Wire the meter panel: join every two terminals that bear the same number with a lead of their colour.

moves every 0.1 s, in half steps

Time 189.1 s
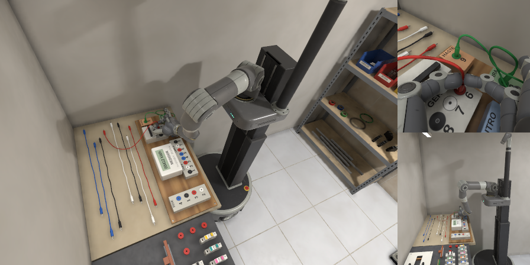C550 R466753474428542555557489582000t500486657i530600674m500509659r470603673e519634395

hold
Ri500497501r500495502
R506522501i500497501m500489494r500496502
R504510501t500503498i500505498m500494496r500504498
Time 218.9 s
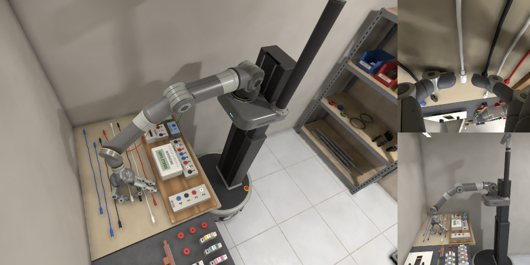C550 R449769361530587461592485536024t500475657i530625657m500522660r470625657e499645415

hold
hold
Rt500504500m500496500
Rm500495500
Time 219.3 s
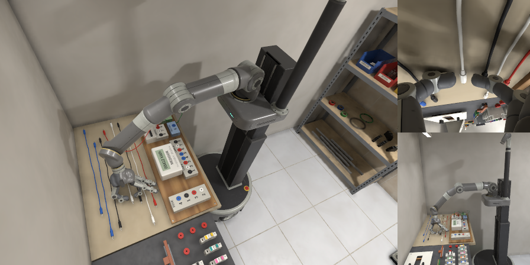C550 R449769361530587461592485536022t500476657i530625657m500522660r470625657e499645414

R502502502t500504500m500495500
Rt500503501m500495500
Rt500503501m500495500
Rt500503500m500495500
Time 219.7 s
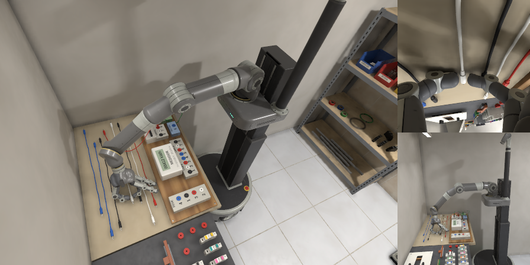C550 R449769361530587461592484536011t500481658i530625657m500515660r470625657e499645414

Rt500504500m500495500
Rt500504500m500495500
Rt500504500m500495500
Rt500500499m500497498
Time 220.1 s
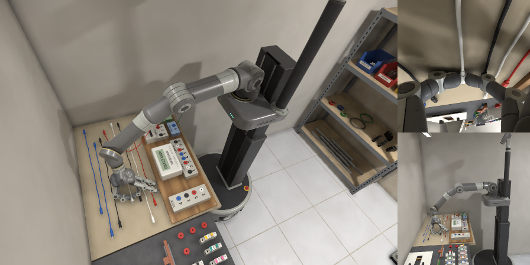C550 R449769361530587461592484536005t500484658i530625657m500512661r470625657e499645414

R500502500t500502498i500497502m500494496r500495504
Ri500494505m500493495r500493506
Rt500505498i500493506m500491496r500493506
Ri500492506m500491495r500492506
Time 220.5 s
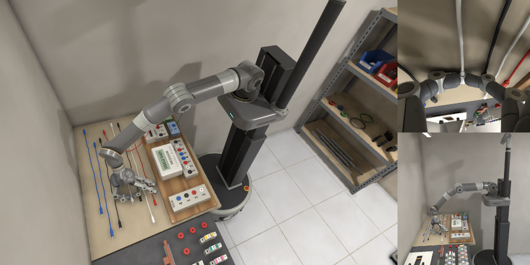C550 R449769361530587461592484536005t500483657i530620661m500511660r470619662e499645414

Rt500506498i500492506m500490495r500492506
Rt500506497i500493505m500489494r500492506
Rt500507497i500492505r500492505
R500496500t500507496i500493504m500487493
